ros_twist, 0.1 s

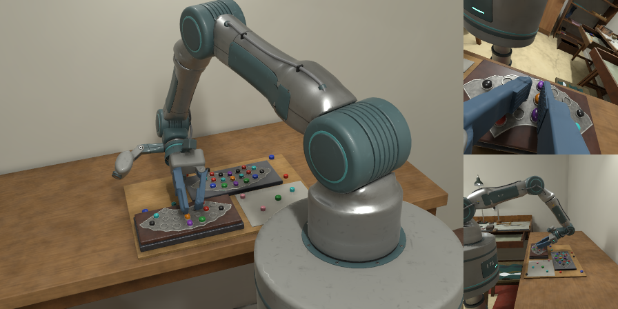R 334 321 64, -86 -18 -48, -27 96 12, 16. Base. Camera -724 154 755, 88 5 -47, 1 -100 -8

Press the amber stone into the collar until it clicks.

twist: {linear: {x: 0.002, y: -0.012, z: 0.099}, angular: {x: 0.00, y: 0.00, z: 0.00}}
gripper: {position: 0.016}
cmd_vel: {linear: {x: 0.000, y: 0.000}, angular: {z: 0.00}}
